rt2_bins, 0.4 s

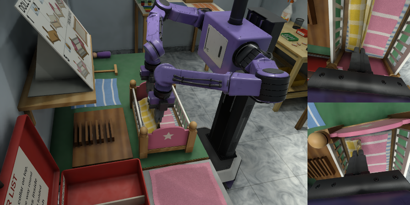R 477 95 141, 5 0 -100, -100 6 -5, 3. L 489 286 141, 6 0 -100, -100 6 -6, 3. Base. Camera 720 944 793, -23 -74 -63, -96 26 5

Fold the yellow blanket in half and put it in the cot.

0 122 128 123 128 125 128 255 122 128 123 128 125 127 246 128 128 128
